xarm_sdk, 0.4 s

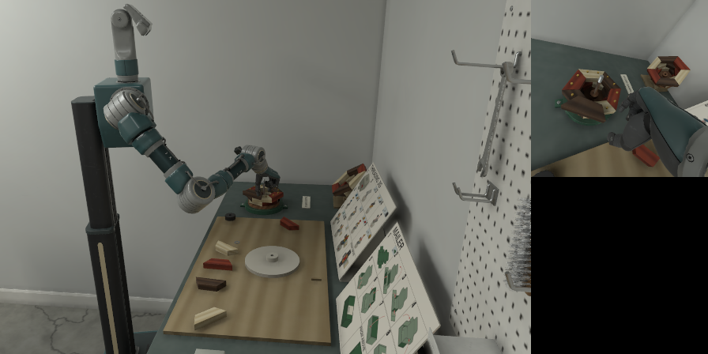R 531 80 982, -10 14 -99, 78 62 1, 29, tips 15 16 124, 15 77 125, 6 43 74, -10 41 66, -21 40 59. Base. Camera 335 -1541 1648, 12 93 -35, 99 -12 0
arm.set_servo_cartesian([530.7, 79.9, 981.6, 179.4, -9.8, 128.4])
arm.set_gripper_position(257)
arm.move_thumb(15.1, 16.2, 124.4)
arm.move_index(14.9, 77.1, 124.9)
arm.move_middle(6.5, 43.3, 74.2)
arm.move_ring(-10.0, 40.5, 65.7)
arm.move_little(-21.2, 39.5, 58.9)
base.move(0.0, 0.0, 0.0)

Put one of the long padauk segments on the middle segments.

arm.set_servo_cartesian([583.4, 7.0, 953.9, 179.4, -18.6, 120.6])
arm.set_gripper_position(259)
arm.move_thumb(15.2, 15.7, 124.4)
arm.move_middle(6.5, 43.3, 74.3)
arm.move_ring(-10.0, 40.5, 65.4)
arm.move_little(-21.6, 39.6, 58.2)
base.move(0.0, 0.1, 0.0)
